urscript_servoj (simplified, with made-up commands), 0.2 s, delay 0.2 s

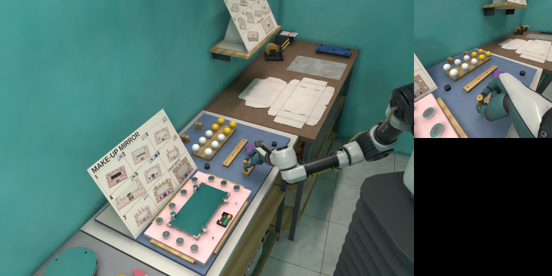R joints -17 31 95 -26 -64 138, 363 -532 86, 60 -18 -78, -22 -97 5, 1, tips 15 35 124, 17 58 126, 7 44 68, -10 40 60, -21 40 55. Torso joints 455. Base. Camera 630 515 1024, -8 -80 -60, -99 13 -3
servoj([-0.2968, 0.5437, 1.6534, -0.4466, -1.1188, 2.4081])
rq_move(253)
set_thumb([0.015, 0.035, 0.124])
set_index([0.017, 0.058, 0.126])
set_middle([0.007, 0.044, 0.068])
set_ring([-0.010, 0.040, 0.060])
set_little([-0.021, 0.040, 0.055])
set_torso([0.455])
set_base([0.000, 0.000, 0.0000])

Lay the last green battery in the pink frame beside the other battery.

servoj([-0.1421, 0.4434, 1.6785, -0.4099, -1.2690, 1.9142])
rq_move(255)
set_thumb([0.017, 0.050, 0.118])
set_index([0.018, 0.042, 0.120])
set_middle([0.007, 0.044, 0.066])
set_ring([-0.010, 0.040, 0.058])
set_little([-0.021, 0.041, 0.052])
set_base([0.000, 0.000, -0.0001])
